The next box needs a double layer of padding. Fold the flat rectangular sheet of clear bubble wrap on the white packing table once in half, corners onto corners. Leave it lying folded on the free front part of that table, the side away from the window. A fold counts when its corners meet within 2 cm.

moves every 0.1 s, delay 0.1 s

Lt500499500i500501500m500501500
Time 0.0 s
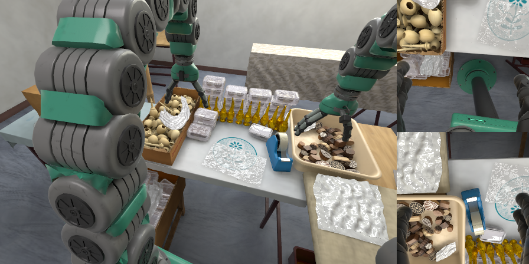C543 R603608360500600500403500526126t500425646i512574647m488574647e584520302 L489598394500600500597500474126t500575645i512426647m488426647e474513334

R495507502t500506500i500494500m500494500 L498501500501504499500t500494500i500506500m500506500
R489517505500501500500t500512500i500489500m500489500 L495505500501509498500t500488500i500512500m500512500
R482528508500502500500t500511500i500489500m500489500 L492508501502513497500t500488500i500512500m500512500
R476537511500503500500t500509499i500490499m500490499 L491509501503516497500t500490500i500511500m500511500
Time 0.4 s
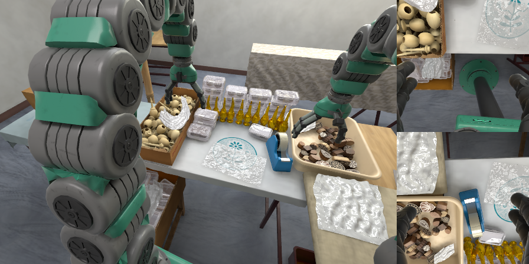C543 R601611361500600500404500526120t500431646i512568647m488568647e583522303 L488599394502600501595499468120t500569646i512432647m488432647e472513334

R474542513500503500500t500507500i500489500m500489500 L491509501503517496500t500493500i500511500m500511500
R474543512500503500500t500506500i500489500m500489500 L490510501502517496500t500495500i500511500m500511500
R476542514501503500500t500506500i500488500m500488500 L490510502502516496500t500495500i500511500m500511500
R476543514501503500500t500506500i500489500m500489500 L490510502503516497500t500494500i500504500m500504500
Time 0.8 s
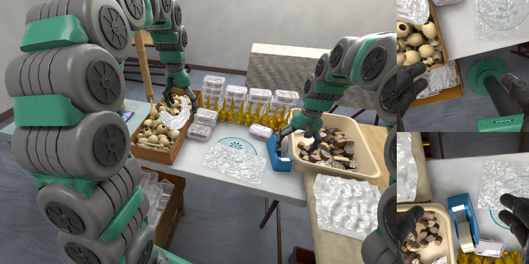C543 R589630367500600499405501531093t500442646i512553647m488553647e577530312 L484603395508600503582495443092t500557646i512448647m488448647e464515334

R478545515501503500500t500507500i500489500m500489500 L490510501503517497500t500493500i500504500m500504500
R480546515500503500500t500508500i500488500m500488500 L490510500503517496500t500492500i500504500m500504500
R482545516501504500500t500509500i500488500m500488500 L490510501503517496500t500500499i500503500m500503500
R484545516501504500500t500509500i500488500m500488500 L490509501503517496500t500491500i500511500m500511500
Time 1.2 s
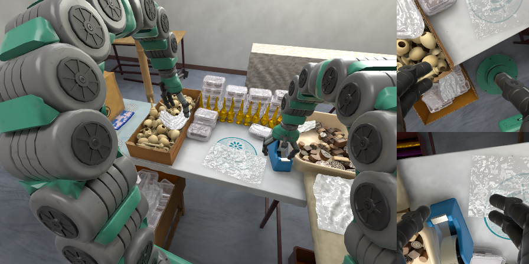C543 R581647372500600499406501535075t500449646i512541647m488541647e571541322 L480607395514599505568494427081t500551646i512453647m488453647e455517334

R488542515501503500500t500509500i500489500m500489500 L490509502502517496500t500498500i500501500m500501500
R491535515501503500500t500509500i500495500m500495500 L490509502502516496500i500502500m500502500
R494528511501503501500t500511500i500495500m500495500 L490510502503516497500t500500499i500496500m500496500
R497522508501502500500t500512500 L490510501503517497500
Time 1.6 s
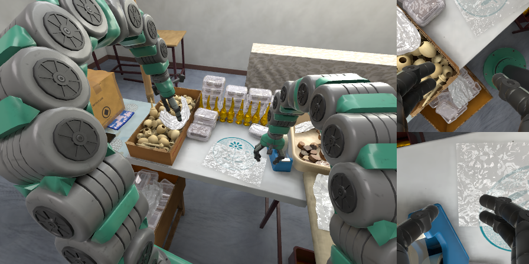C543 R575666380500600499408501540050t500462646i512529647m488529647e568553333 L476612396522598504545493411072t500547646i512458647m488458647e445521336

R499513505501501500500t500503499i500496499m500496499 L490509501503517496500t500499500
Rt500510498i500491498m500491498 L490509502503517496500
Rt500501500i500499500m500499500 L490510502502517497500
Rt500508498i500496499m500496499 L490510501502517497500
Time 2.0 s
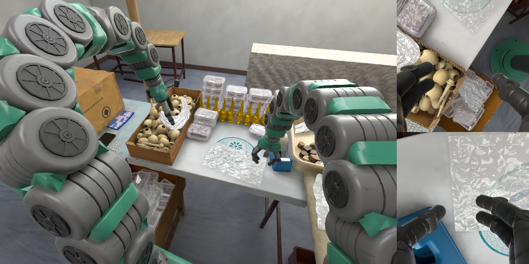C543 R575671382500600500409500542038t500469645i512524646m488524646e568558336 L472615396527596502523496403074t500546645i512455647m488455647e436526338

Rt500500501i500504501m500504501 L491510501503516496500
L491511501503516496500
L490511501502517497500
L490510501502517497500
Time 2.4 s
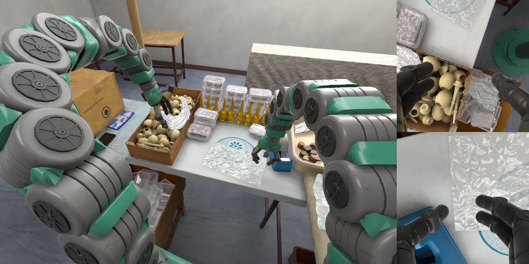C543 R575671382500600500409500542034t500473645i512524646m488524646e568558336 L468619397532595499499499400074t500546646i512455647m488455647e430532340

L490510502503517497500
L491509503503517496500
L492509502502515497500
L493508500502513498500
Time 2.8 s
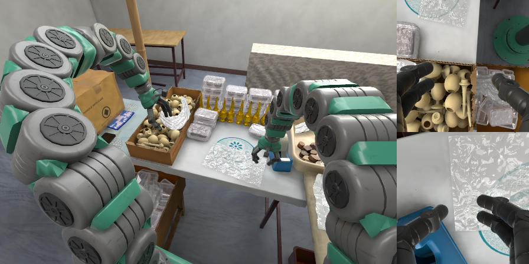C543 R575671382500600500409500542036t500473646i512525647m488525647e568558336 L463624398537593492471504404074t500546646i512455647m488455647e425538344

L495505500502509499500
L497502501501504499500
L499500501
hold
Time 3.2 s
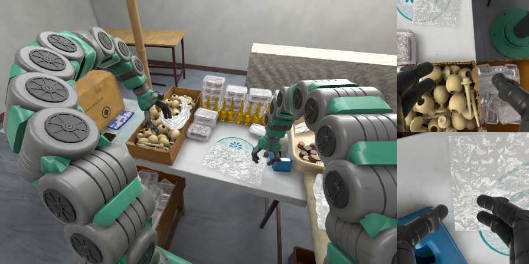C543 R575671382500600500409500542036t500473646i512525647m488525647e568558336 L462626398538592490460506408074t500546646i512455647m488455647e424541346

hold
R498505502
R495513503
R494519504
R495521504
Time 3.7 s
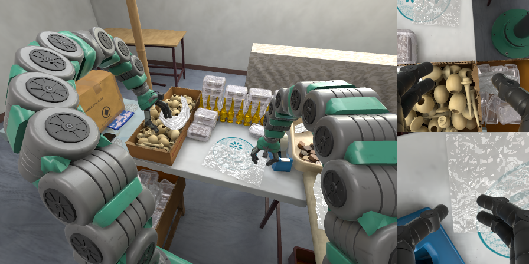C543 R574672382500600500409500542036t500473646i512525647m488525647e568560337 L462626398538592490461506408074t500546646i512455647m488455647e424541346

R496519502
R497515501
R498509501
R499504501
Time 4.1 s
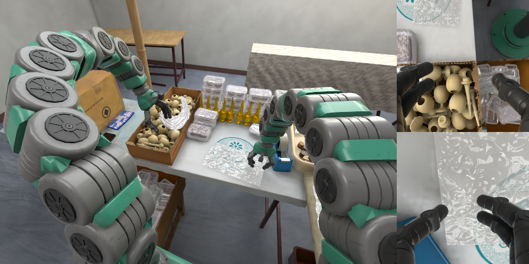C543 R572681384500600500409500542036t500473646i512525647m488525647e567566340 L462626398538592490461506408074t500546646i512455647m488455647e424541346

R500501500
hold
hold
R500501500
R500504500
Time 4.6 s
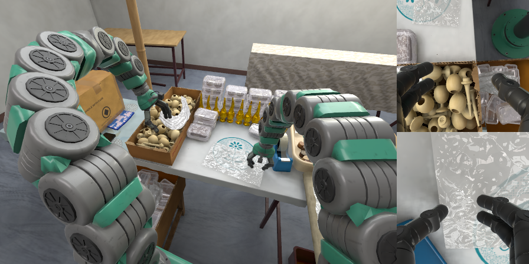C543 R572682384500600500409500542036t500473646i512525647m488525647e567567341 L462626398538592490461506408074t500546646i512455647m488455647e424541346

R500505500
R500506500
R500506500
R500506500
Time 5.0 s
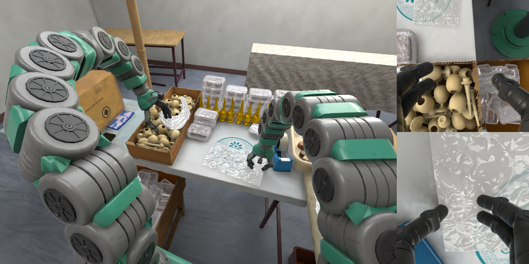C543 R572684384500600500409500542036t500473646i512525647m488525647e567568341 L462626398538592490461506408074t500546646i512455647m488455647e424541346

R500500500i500501500m500501500
hold
hold
hold
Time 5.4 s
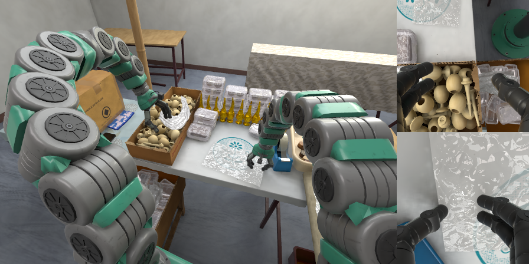C543 R572684384500600500409500542036t500473646i512526646m488526646e567568341 L462626398538592490461506408074t500546646i512455647m488455647e424541346

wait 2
R500501500
R500502500
hold
R500502500
R500503500t500506499i500496500m500496500
Rt500506500
Ri500496500m500496500
Rt500505500i500496500m500496500
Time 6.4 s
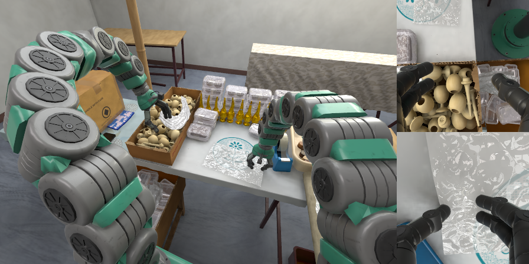C543 R572684384500600500409500542030t500476645i512523646m488524646e567568341 L462626398538592490461506408074t500546646i512455647m488455647e424541346

Rt500505500i500496500m500496500
Rt500505500i500496500m500496500
R500503499500501500500t500505500i500496500m500496500
Rt500505500i500496500m500496500
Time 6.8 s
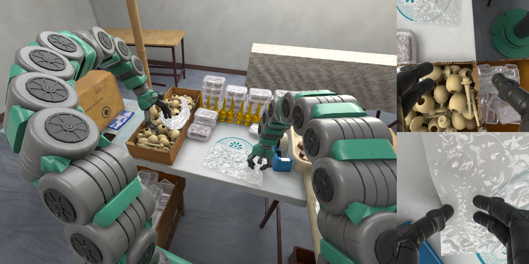C543 R572684384500600500409500542023t500480646i512520646m488521646e567568341 L462626398538592490461506408074t500546646i512455647m488455647e424541346

R500502500500500500500t500505500i500496500m500496500
R500503500t500505500i500496500m500496500
Rt500505500i500496500m500496500
Rt500505500i500496500m500496500
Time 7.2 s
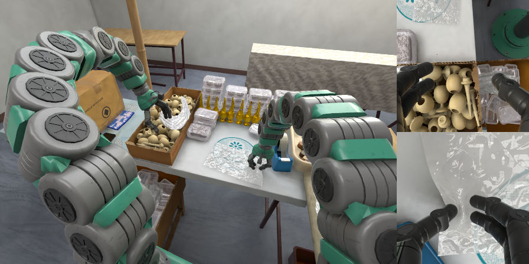C543 R572684384500600500409500542014t500485646i512516646m488516646e566568341 L462626398538592490461506408074t500546646i512455647m488455647e424541346

Rt500505500i500495500m500496500
R500502500t500505500m500496500
Rt500505500i500495500m500496500
Rt500505500i500495500m500495500
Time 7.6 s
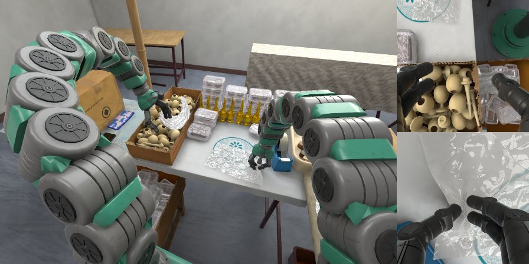C543 R572684384500600500409500542005t500490646i512512647m488512646e566568341 L462626398538592490461506408074t500546646i512455647m488455647e424541346

R500503499t500505500i500495500m500495500
Rt500501500i500494500m500495500
R499503499i500498499m500493499
Rm500493499
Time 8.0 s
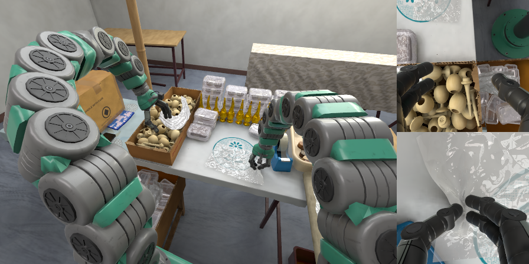C543 R572684384500600500409500542002t500491647i512511648m488511648e567568341 L462626398538592490461506408074t500546646i512455647m488455647e424541346

R500503499t500501499m500492499
Rt500507497i500494498m500495498
Rt500513494i500490496m500491495
R500502499t500519491i500485494m500487493
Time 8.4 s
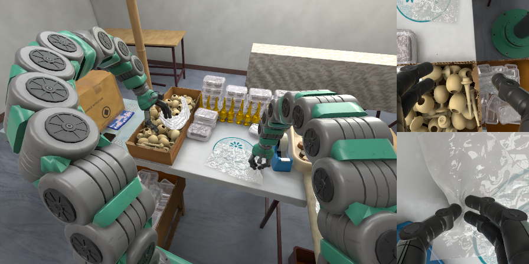C543 R572684384500600500409500542002t500490646i512510647m488508648e566568341 L462626398538592490461506408074t500546646i512455647m488455647e424541346

hold
Rt500518491
hold
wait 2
R499489497499499497500
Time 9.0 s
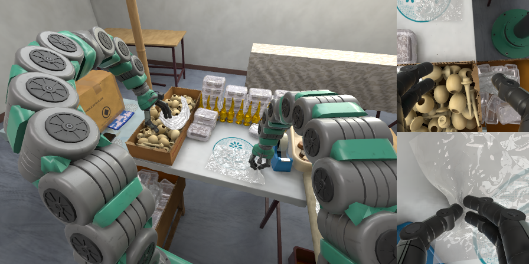C543 R572684384500600500409500542000t500492646i512508646m488509647e566568341 L462626398538592490461506408074t500546646i512455647m488455647e424541346

R498475495497499494500
R498461496496498491500
R498453496495497489500
R496449500495497487500
